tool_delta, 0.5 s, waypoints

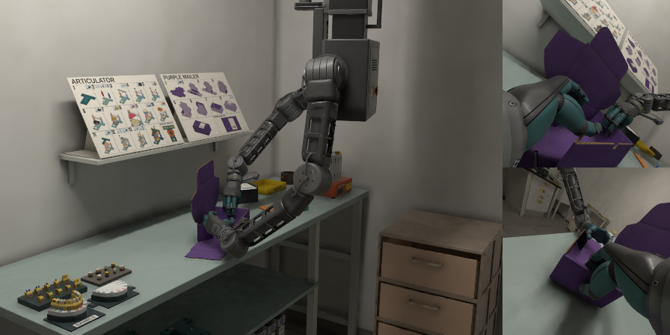R -70 620 2110, -4 98 -20, -22 -21 -95, 15, tips 16 35 123, 23 65 125, 7 65 125, -10 42 60. L -101 591 1961, 21 12 97, 92 32 -24, 52, tips 24 -16 125, 21 -83 125, 4 -84 125, -10 -86 121. Base. Camera 671, 0 20 98, 100 0 0

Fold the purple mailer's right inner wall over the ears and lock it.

R499494496493499501485t502525489i498482494m499484493r500500499 L494507502501502499505t490505500i500500500m500501500r498502500 B500500500
